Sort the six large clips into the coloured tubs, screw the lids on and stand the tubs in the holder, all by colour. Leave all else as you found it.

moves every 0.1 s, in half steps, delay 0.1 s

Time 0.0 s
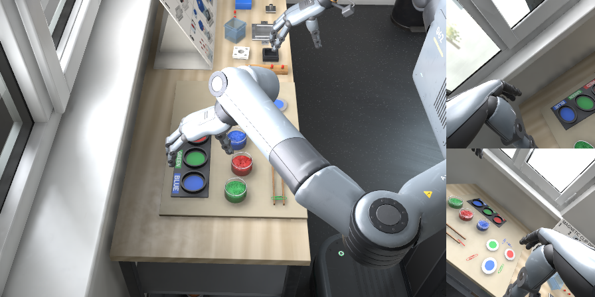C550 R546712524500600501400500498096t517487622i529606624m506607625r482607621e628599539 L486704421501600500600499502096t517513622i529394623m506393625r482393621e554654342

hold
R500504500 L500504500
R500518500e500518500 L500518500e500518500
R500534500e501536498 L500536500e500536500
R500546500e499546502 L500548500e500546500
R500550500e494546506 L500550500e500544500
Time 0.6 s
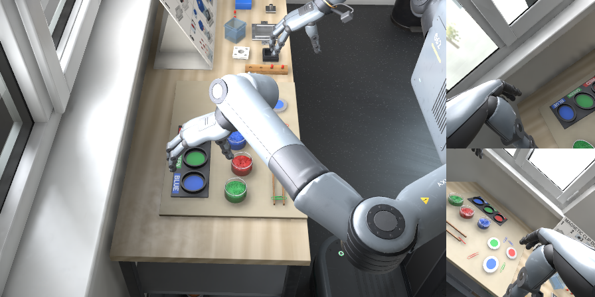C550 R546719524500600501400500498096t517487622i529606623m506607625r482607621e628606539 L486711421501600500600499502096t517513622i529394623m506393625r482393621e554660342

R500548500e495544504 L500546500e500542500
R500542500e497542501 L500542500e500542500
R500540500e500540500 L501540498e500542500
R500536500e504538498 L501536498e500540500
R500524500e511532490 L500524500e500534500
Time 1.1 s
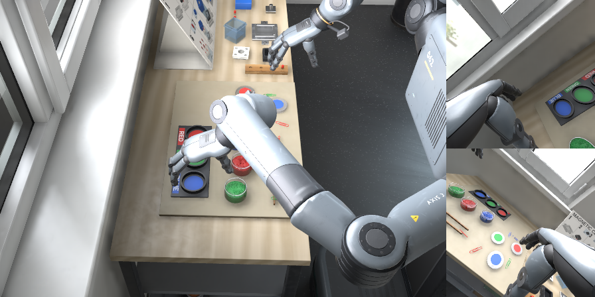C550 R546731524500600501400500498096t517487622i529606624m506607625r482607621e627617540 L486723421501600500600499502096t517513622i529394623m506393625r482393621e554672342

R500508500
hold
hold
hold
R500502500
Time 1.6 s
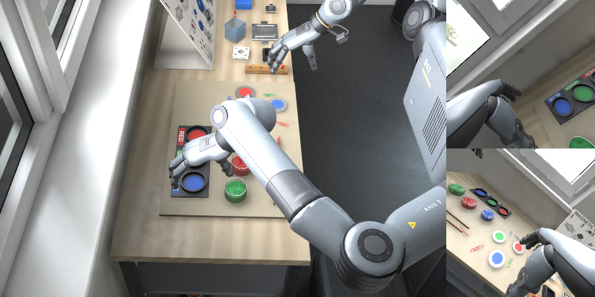C550 R546732524500600501400500498096t517487622i529606624m506607625r482607621e628619539 L486723421501600500600499502096t517513622i529394623m506393625r482393621e554674342

L500502500
Rm500491501r500497501
Rm500466493r502477499
Rm500445472r505443481
Ri500499500m500451458r504441456
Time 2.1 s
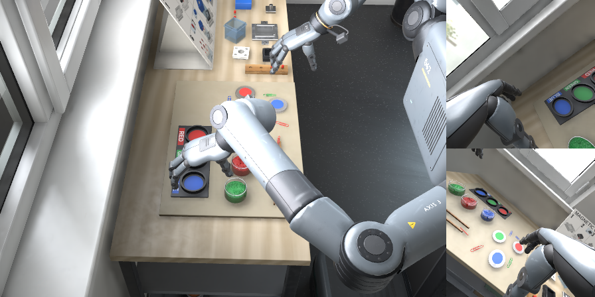C550 R546732524500600501400500498084t517487622i529606624m506570616r485576619e628619539 L486724421501600500600499502096t517513622i529394623m506393625r482393621e554674342

Rm500474463r502463451
hold
Rm500498493
Rm500500495r500500495
Rt500504501i499491501m500500496 L501496498
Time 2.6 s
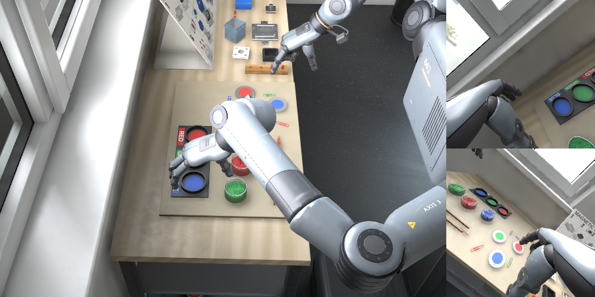C550 R546732524500600501400500498071t517487622i529605624m506544578r487540569e628619539 L486724421501600500600499502096t517513622i529394623m506393625r482393621e554674342

R497498501500496500500t500509502i499486502 L504484498
R495498501500490500500t500510501i499485497 L512472488
R486506504500482500500t500512500i499487492 L530470464500502500500
R481516505500474500500t500511495i499488486 L550476439500504500500
R475526506500466500500t500512489i499489488 L563490424500506500500
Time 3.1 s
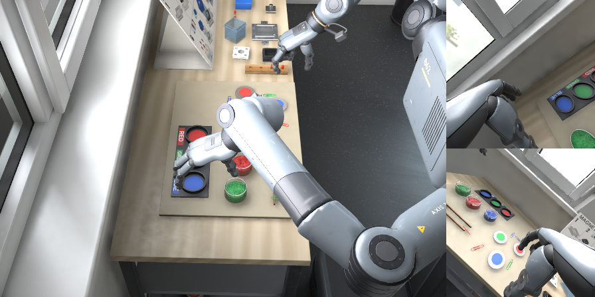C550 R544733525500600501401500485043t517503623i527581616m506544575r487540567e629625544 L492718414500600500600500501096t517513622i529394623m506393625r482393621e559670334

R471534506500460500500t500512485i499490493 L570500416500506500500
R465542508500456500500t500511489i499491498 L571506414500504500500
R464546509500454500500t500510494i500497499 L571508414498504499500
R465550508499454502500t500503500i500498499r500500499 L571510414499506497500
R468552507499458502500t500504499i499493498m500500498r500501498 L568516417499506497500
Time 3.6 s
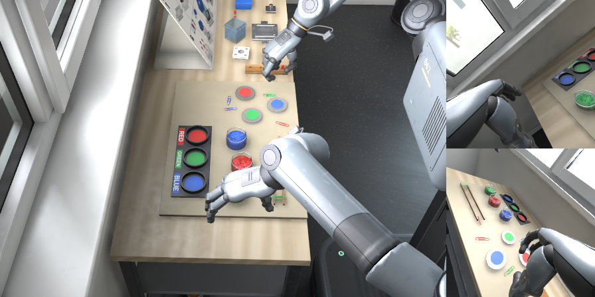C550 R535745527500600500415500447021t517519608i526571609m506544575r487540567e622644557 L511719391500600500600500496096t517513622i529394623m506393625r482393621e585663314

R475552506502468501500t500501499i500498500m500501500r500500499 L560528426500504500500
R483548506502476501500t500504499m500500501 L547538444500504500500
R491542504500486500500t500505499i500498499m500500499 L525540469
R495534501500494500500t500499500i500501500m500499500 L509534489
R497526501t500500501
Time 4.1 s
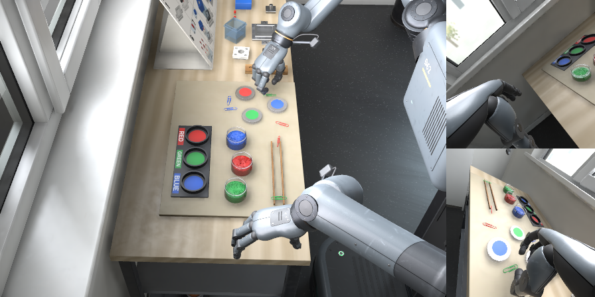C550 R530757528500600500427500431015t517524607i526566608m506544574r487540566e610652560 L521727378499600500600501493096t517513622i529394623m506393625r482393621e601657310

R500516500t500500501m500500501
Rt500501500 L500500500
L500500500
R500500500
hold
hold
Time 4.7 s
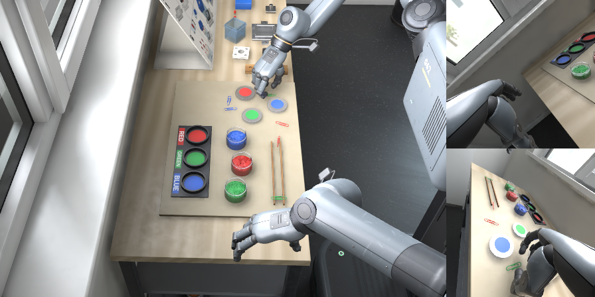C550 R530759528500600500427500432016t517524608i526569608m506544575r487540566e609653560 L521728378500600500600500493096t517513622i529394623m506393625r482393621e601657310

R500502500
R499512502
R498522503
R499522502
R500516500
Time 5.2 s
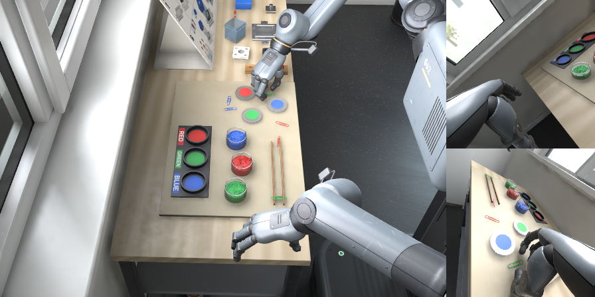C550 R530763529500600500427500432016t517524608i526569608m506544575r487540566e607655561 L521728378500600500600500493096t517513622i529394623m506393625r482393621e601657310

R500508500
hold
R500502500
Ri500501501
hold
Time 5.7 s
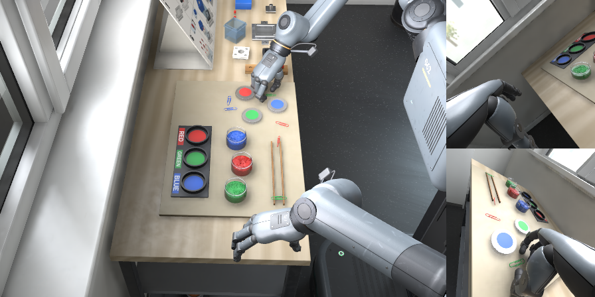C550 R530763529500600500427500432016t517524607i526569609m506544575r487540566e607655561 L521728378500600500600500493096t517513622i529394623m506393625r482393621e601657310

hold
Rt500503501i500497501
Rt500505500i500496500
Ri500495500
Ri500495500
Ri500495500
Rt500502500i500495500
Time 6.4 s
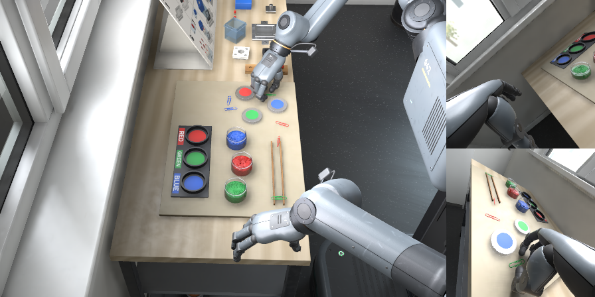C550 R530763528500600500427500432009t517528607i525564609m506544575r487540566e607655561 L521728378500600500600500493096t517513622i529394623m506393625r482393621e601657310

Rt500502500i500495500
Rt500503500i500495500
Rt500503500i500495500
Rt500503500i500495500
Rt500503500i500495500
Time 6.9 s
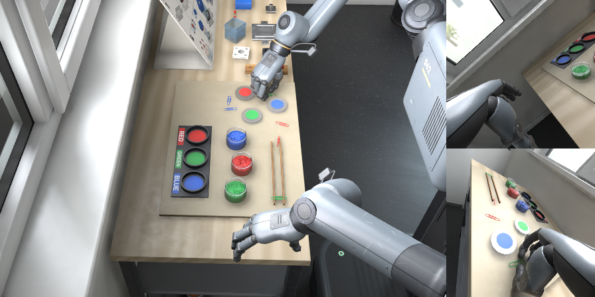C550 R530763528500600500427500432002t518531607i525557609m506544575r487540566e607655561 L521728378500600500600500493096t517513622i529394623m506393625r482393621e601657310

Rt500504500i500495500
Rt500504500i500495500
Rt500499500i500499500
Rt500502499i500497498m500500499
Rt501504498i500496497m500500497r500500497
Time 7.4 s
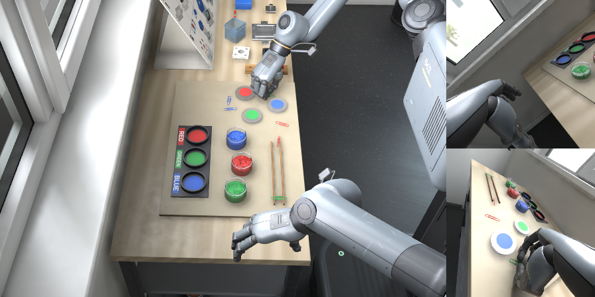C550 R530763528500600500427500432000t517533608i524553609m506544575r487540566e607655561 L521728378500600500600500493096t517513622i529394623m506393625r482393621e601657310

R502502501
R501496503t501505498i500495497m500500497r500500497
R501488503m500500497r500500497
R500474500m500500497r500500497
R498460487
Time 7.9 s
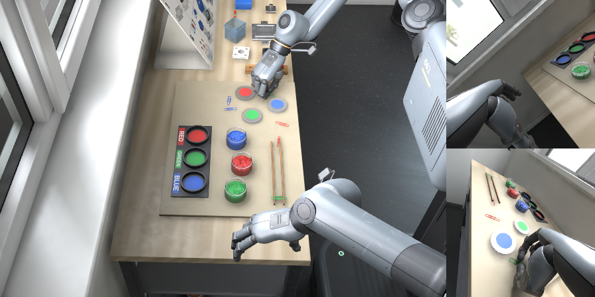C550 R530762529500600500427500432000t517533607i524553609m506544570r487540562e609654560 L521728378500600500600500493096t517513622i529394623m506393625r482393621e601657310

R491450460500496500500m500500497r500500497
R483448434500494500500
R475464409500492500500
R470482394500490500500m500500497r500501499
R468492388500488500500
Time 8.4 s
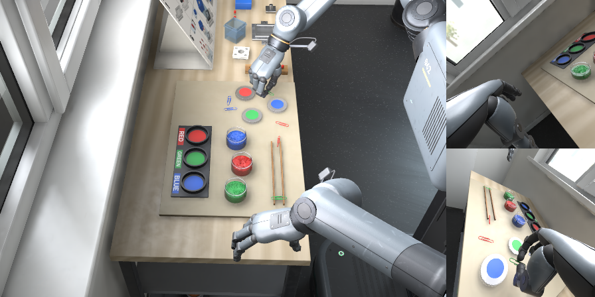C550 R526751513499600500430500428000t517533608i524553609m506544567r487540558e604654560 L521728378500600500600500493096t517513622i529394623m506393625r482393621e601657310

R469494387500488500500
R469496387500490500500m500501498r500501499
R469496387498490499500
R471494388498490499500e406502459
R471494388500490500500r500501499e407496450
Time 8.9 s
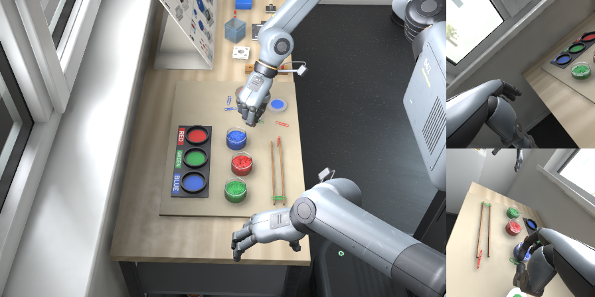C550 R516749482500600500439500421000t518533608i524553609m506545563r487542557e581658554 L521728378500600500600500493096t517513622i529394623m506393625r482393621e601657310

R469494387502490501500
R469496387500490500500
R470496389500490500500
R472498390500488500500
R473502396499490502500
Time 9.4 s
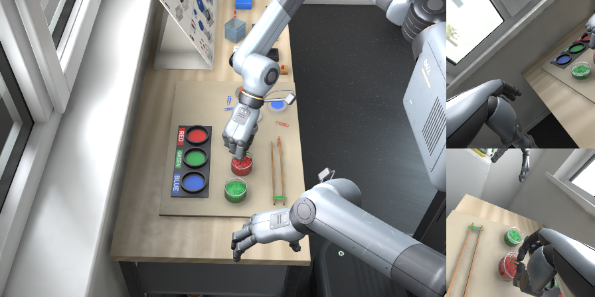C550 R507748452500600501447501415000t518533608i524553609m506545563r486543556e558659535 L521728378500600500600500493096t517513622i529394623m506393625r482393621e601657310

R477508412499492502500
R485516443
R493520473499498502500
R498514492
hold
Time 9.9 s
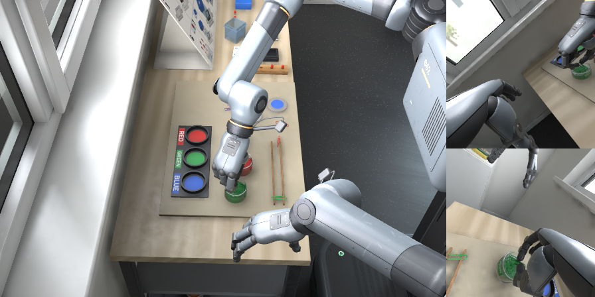C550 R503752435500600501451500413000t518533608i524553609m506545563r486543556e550662524 L521728378500600500600500493096t517513622i529394623m506393625r482393621e601657310

hold
hold
Rt500504499i500497499
Rt500501500i500499500
Rt500499500i500501500
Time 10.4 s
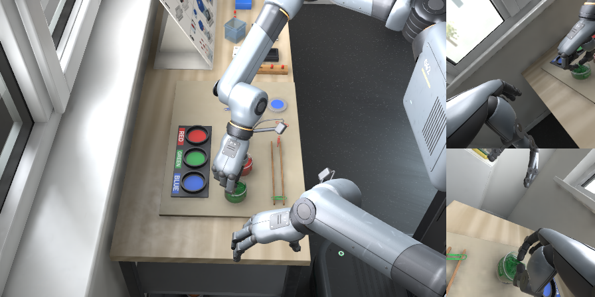C550 R503752435499600500451500413000t517533608i524553609m506545563r486543556e550662524 L521728378500600500600500493096t517513622i529394623m506393625r482393621e601657310

Rt500498500i500502500
Rt500497500i500503500
Rt500493500i501509500m500499505r500499504
Rt500496500m500500506r500499505
Rt500499500m500500506r500499505
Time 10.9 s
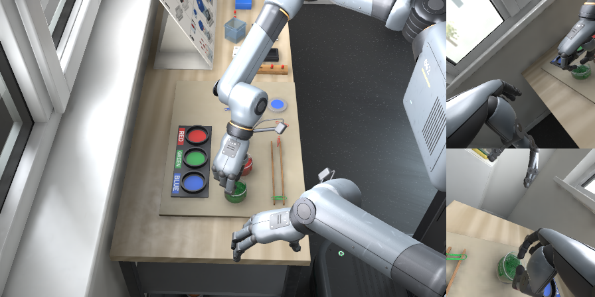C550 R503752435499600500451500413009t517527608i525561609m506544567r487542560e550662524 L521728378500600500600500493096t517513622i529394623m506393625r482393621e601657310

R503496499500498500500m500500506r500499506
R510488499500496500500i500501500m500500505r500499505
R523484497500490500500m500499504r500499504
R546488492498480499500
R566498490499474497500m500500501r500500501
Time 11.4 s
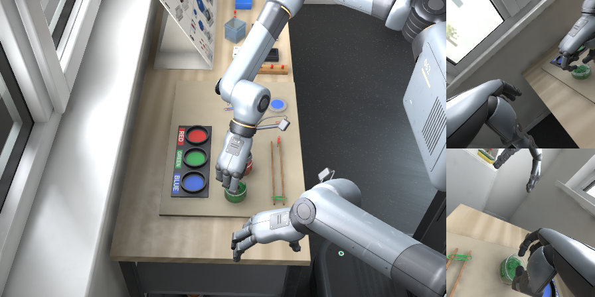C550 R508750434499600500459500409008t517528608i525563609m506544574r487540566e551662527 L521728378500600500600500493096t517513622i529394623m506393625r482393621e601657310

R563506491501476498500
R559512491500478500500
R563522491498474499500
R561528492498476499500
R541532494501484498500
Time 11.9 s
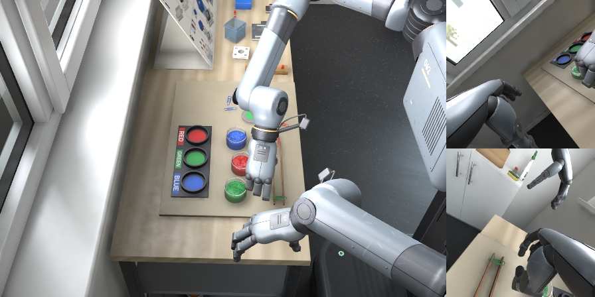C550 R525754431500600499480499402009t517528608i525564609m506544575r487540567e552667529 L521728378500600500600500493096t517513622i529394623m506393625r482393621e601657310

R521528496501492498500
R506516497
hold
R500500500
hold
R500504500
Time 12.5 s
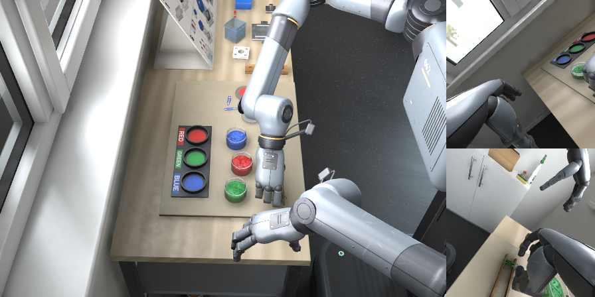C550 R528758431501600500484500401009t517528608i525564609m506544575r487540567e552669528 L521728378500600500600500493096t517513622i529394623m506393625r482393621e601657310

R500512500499498502500
R501520498
R501520498
R500514500
R500508500
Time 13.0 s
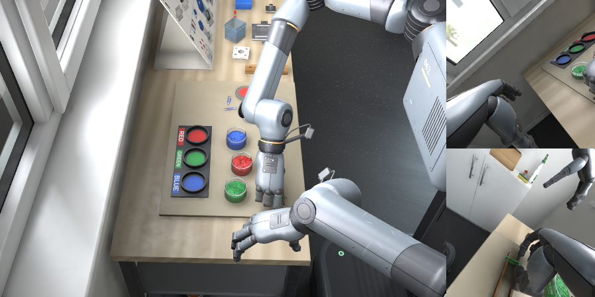C550 R528761430500600499485499401009t518529607i525563609m506544575r487540567e551672527 L521728378500600500600500493096t517513622i529394623m506393625r482393621e601657310

hold
R500504500
Rt500501501
hold
Ri500501500
hold
Rt499501501
Rt500503500i500496500
Rt500504500
Ri500499500
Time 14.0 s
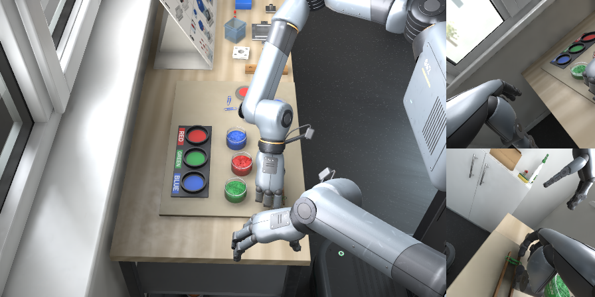C550 R528762430500600500485499401005t518531607i525563609m506544575r487540567e551672527 L521728378500600500600500493096t517513622i529394623m506393625r482393621e601657310

Ri500501500
hold
Rt500502501
hold
Rt499502501
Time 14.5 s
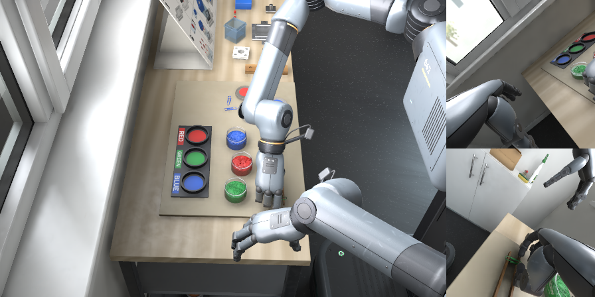C550 R528762430500600500485500401003t518534607i525563609m506544575r487540567e551672527 L521728378500600500600500493096t517513622i529394623m506393625r482393621e601657310

Rt499502501
hold
Rt500502501
hold
hold
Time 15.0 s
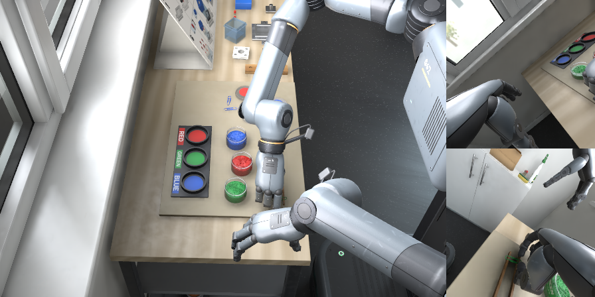C550 R528762430500600500485499401001t517536607i525563609m506544575r487540567e551672527 L521728378500600500600500493096t517513622i529394623m506393625r482393621e601657310

Rt500502501
hold
hold
Rt500502500
hold
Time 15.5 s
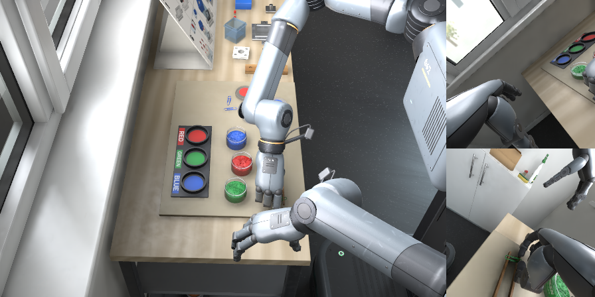C550 R528762430500600499485499401000t518539607i525563609m506544575r487540567e551672527 L521728378500600500600500493096t517513622i529394623m506393625r482393621e601657310

hold
R500502500t500501501
hold
Rt500501501
Rt500502501
